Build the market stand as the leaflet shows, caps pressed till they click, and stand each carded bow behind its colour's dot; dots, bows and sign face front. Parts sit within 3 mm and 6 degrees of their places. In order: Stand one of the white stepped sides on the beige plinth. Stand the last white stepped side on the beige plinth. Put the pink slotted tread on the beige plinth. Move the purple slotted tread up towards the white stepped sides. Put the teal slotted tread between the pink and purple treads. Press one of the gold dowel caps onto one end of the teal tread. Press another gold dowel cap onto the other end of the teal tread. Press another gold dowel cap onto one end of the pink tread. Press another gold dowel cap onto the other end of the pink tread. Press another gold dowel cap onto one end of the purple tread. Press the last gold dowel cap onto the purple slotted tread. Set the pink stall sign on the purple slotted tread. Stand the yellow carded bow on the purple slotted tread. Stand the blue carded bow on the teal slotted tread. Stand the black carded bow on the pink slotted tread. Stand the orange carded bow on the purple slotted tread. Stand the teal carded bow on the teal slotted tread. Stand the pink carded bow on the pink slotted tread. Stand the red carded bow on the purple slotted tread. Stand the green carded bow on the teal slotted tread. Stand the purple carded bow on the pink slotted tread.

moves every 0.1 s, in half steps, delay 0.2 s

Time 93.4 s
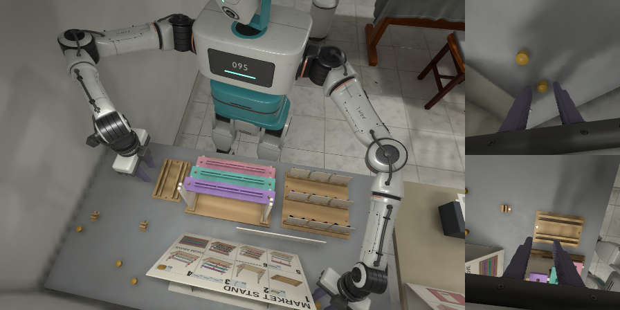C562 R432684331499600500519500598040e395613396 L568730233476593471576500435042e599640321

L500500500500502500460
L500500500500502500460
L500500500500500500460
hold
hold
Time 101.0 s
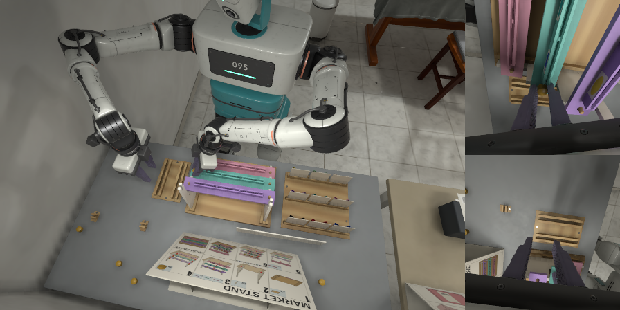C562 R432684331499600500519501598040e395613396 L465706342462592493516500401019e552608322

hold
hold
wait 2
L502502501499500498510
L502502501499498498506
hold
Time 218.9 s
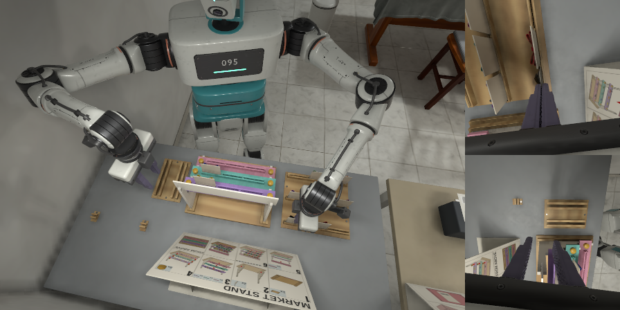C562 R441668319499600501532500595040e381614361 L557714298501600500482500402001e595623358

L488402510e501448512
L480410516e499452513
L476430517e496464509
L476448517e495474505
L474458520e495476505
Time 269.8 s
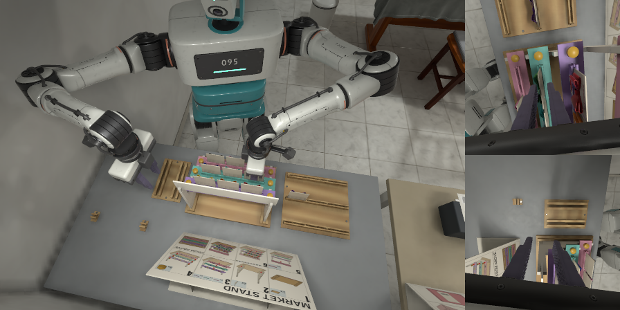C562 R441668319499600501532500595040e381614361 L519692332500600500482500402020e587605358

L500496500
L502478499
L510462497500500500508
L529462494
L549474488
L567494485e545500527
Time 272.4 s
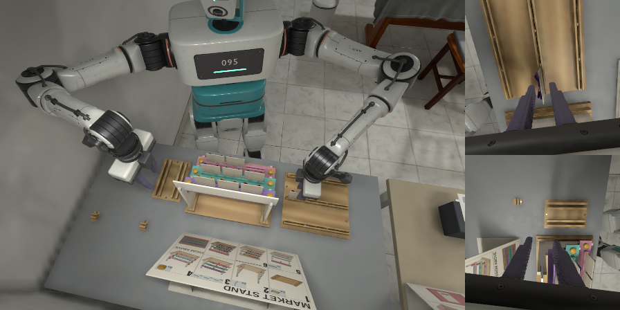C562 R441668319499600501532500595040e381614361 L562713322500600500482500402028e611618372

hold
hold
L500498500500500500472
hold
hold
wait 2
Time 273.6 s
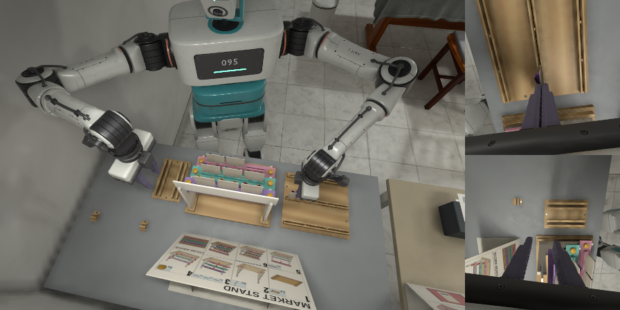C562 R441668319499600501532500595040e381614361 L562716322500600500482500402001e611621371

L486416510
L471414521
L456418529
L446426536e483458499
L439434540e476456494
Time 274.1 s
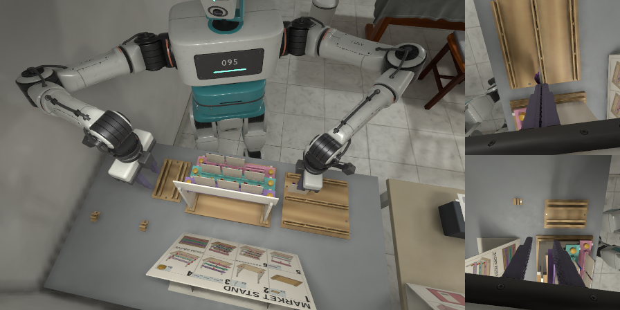C562 R441668319499600501532500595040e381614361 L558697324500600500482500402001e612612374

L430450547e472464489
L423468551e466470483
L419482552e458474477
L419492552e453478474
L430498547
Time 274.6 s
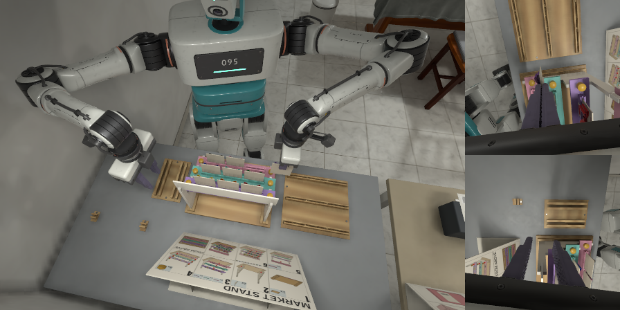C562 R441668319499600501532500595040e381614361 L540681336500600500483500402001e605601372

L444504539
L465516522
L484532511
L495554504
L498568501e491526484
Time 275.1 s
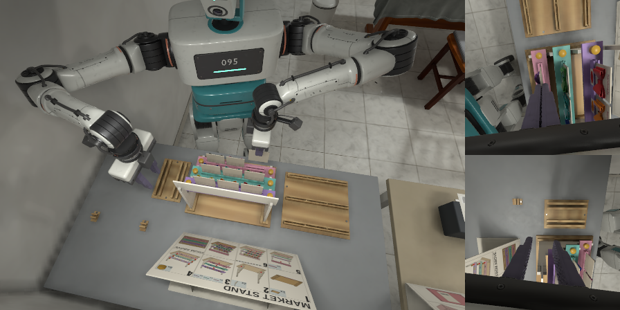C562 R441668319499600501532500595040e381614361 L523681347500600500483500402001e594597365

L500560500500502500500
L500540500
L500520500
L500506500
hold
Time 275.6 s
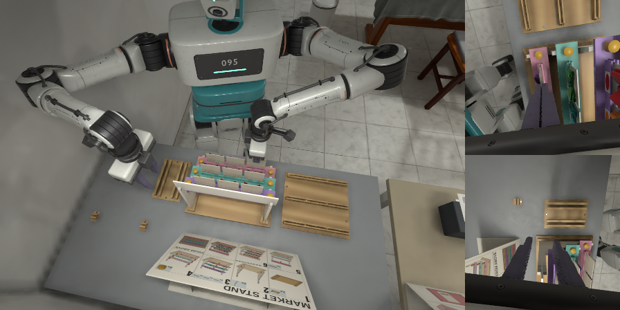C562 R441668319499600501532500595040e381614361 L522696348500600500482500402001e591604361

hold
L500502500
L501506502
L501510504
L501510502
L500510500501500502500
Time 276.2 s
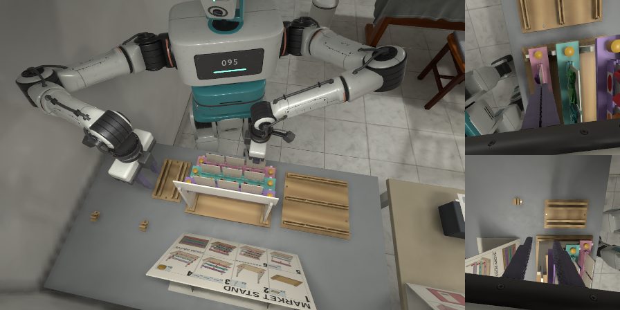C562 R441668319499600501532500595040e381614361 L522697348500600500482500402001e591604361

L500512500
L500512500
L500510500
L500510500
L500512500
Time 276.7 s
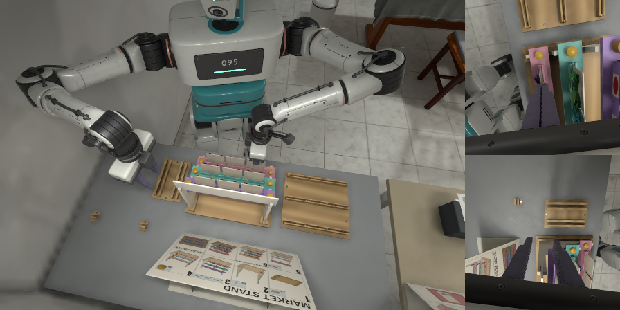C562 R441668319499600501532500595040e381614361 L522701348499600500482500402001e592606361

L500512500
L500508500
hold
hold
L500500500500500500519
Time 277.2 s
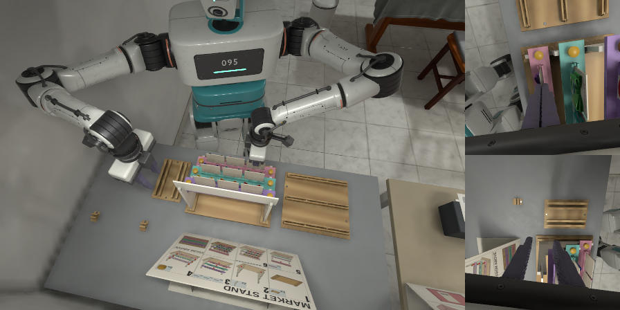C562 R441668319499600501532500595040e381614361 L522703348499600500482500402001e591608360

hold
hold
hold
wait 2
L500496500500500500520
L501478502
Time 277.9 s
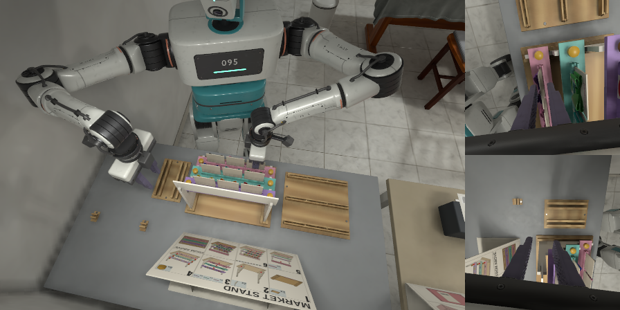C562 R441668319499600501532500595040e381614361 L522703348499600500482500402020e591608360

L502456508
L505436526e513458523
L508424541
L508420550
L508420552
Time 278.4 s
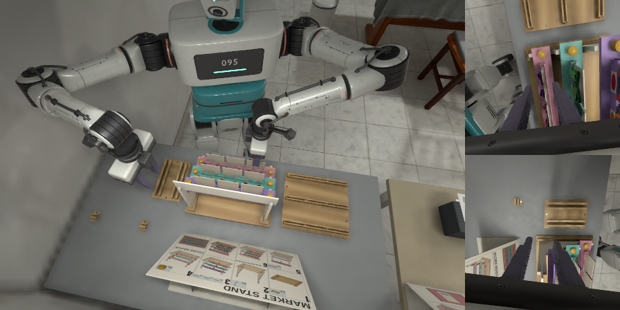C562 R441668319499600501532499595040e381614361 L523694351499600500482500402040e593603363

L510418551
L510418551e516456543
L508422550501500498500
L506430544
L505448532
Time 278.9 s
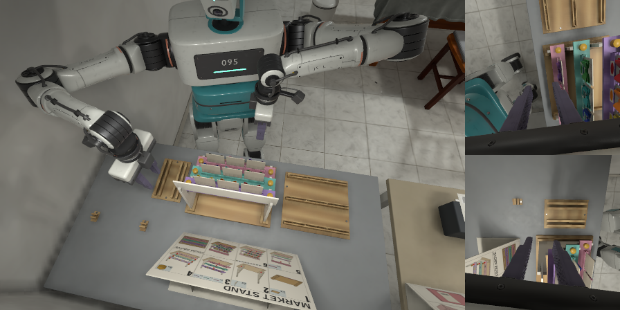C562 R441668319499600501532499595040e381614361 L525671365499600500482499402040e599591374

L504466522
L503484510
L501496502
hold
hold
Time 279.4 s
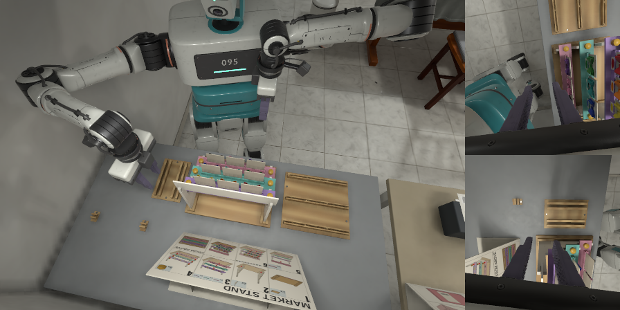C562 R441668319499600501532500595040e381614361 L527659373500600500482500402040e601585380

R487492491
R470482482
R454472471
R446464463e494490510
R443464462e494490510
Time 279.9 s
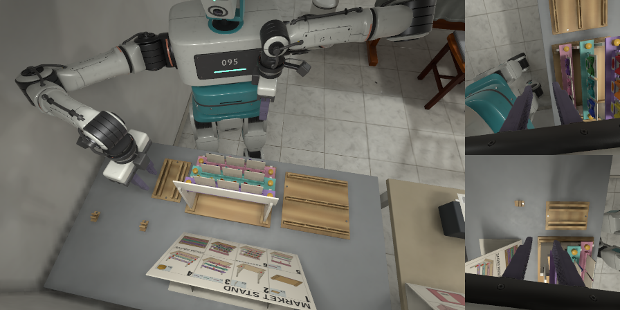C562 R438666317499600501532499595040e380614362 L527659373500600500482500402040e601586380

R447468467e498488507
R459474474e499492504
R472482483
R487492491
R495498497
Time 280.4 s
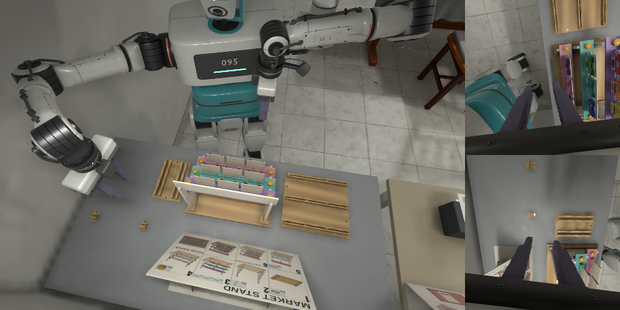C562 R424657308500600501532499595040e379611364 L527659373500600500482500402040e601586380

hold
hold
hold
hold
hold
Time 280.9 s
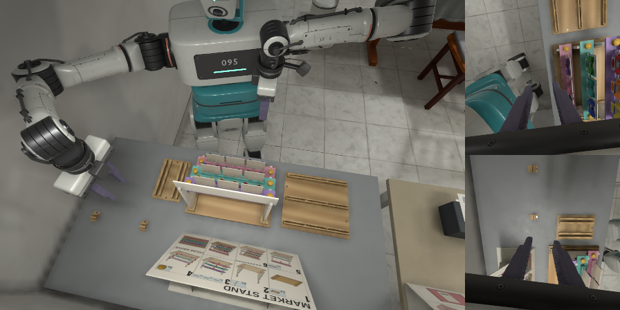C562 R422656307499600501532499595040e379611363 L527659373500600500482500402040e601586380

hold
hold
hold
hold
hold
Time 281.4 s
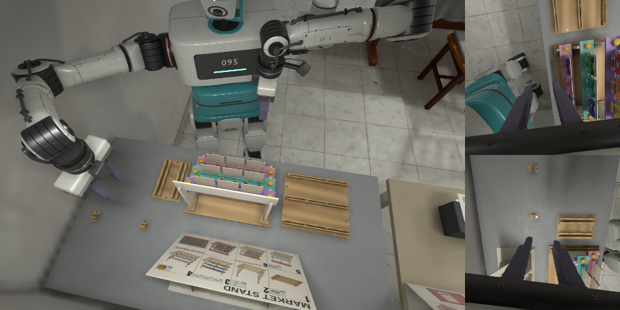C562 R422656307499600501532500595040e379611363 L527659373500600500482500402040e601586380

done
